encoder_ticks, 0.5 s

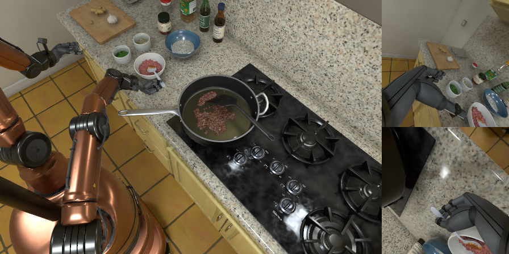R joints -56 98 -23 36 130 -56 91, 577 244 70, 98 -20 0, -3 -12 -99, 6, tips 13 29 104, 17 48 105, 4 48 105, -10 47 102. L joints 33 6 -29 132 -51 -42 111, 369 510 211, 92 -26 -30, -17 -94 31, 81, tips 13 10 103, 18 -89 104, 3 -89 105, -11 -90 102. Torso joints 189. Camera 214 -404 962, 31 38 -87, 76 -65 -1
1410,3159,1792,2461,3532,1413,3078,6,13,29,104,17,48,105,4,48,105,-10,47,102,2423,2115,1718,3547,1469,1566,3310,81,13,10,103,18,-89,104,3,-89,105,-11,-90,102,189

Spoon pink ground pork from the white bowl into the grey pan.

1410,3159,1792,2461,3532,1413,3078,0,14,39,102,17,40,104,4,43,105,-10,42,102,2423,2115,1718,3547,1469,1566,3309,81,13,10,103,18,-89,104,3,-89,105,-11,-90,102,189
